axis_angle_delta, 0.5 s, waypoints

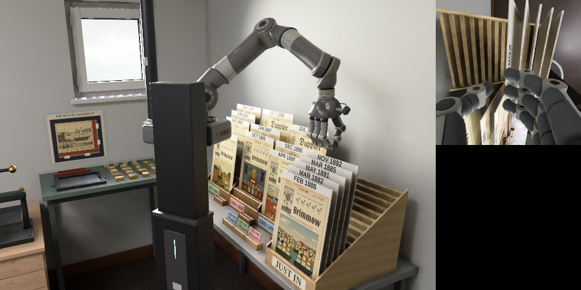R 96 -524 495, 8 -3 -100, -85 52 -9, 17, tips 0 -38 176, 30 1 172, 0 2 172, -30 1 172. Base. Camera -1248 -909 820, 82 52 -23, 53 -85 -3

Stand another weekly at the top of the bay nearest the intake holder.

position: -1.2 -0.8 -4.8; rotation: -0.97 0.20 -0.16 0.8; gripper: 1.7; thumb: 0.0 0.0 0.0; index: 0.0 0.0 0.0; middle: 0.0 -0.1 0.0; ring: 0.0 0.0 0.0
base: 0.0 0.0 0.0
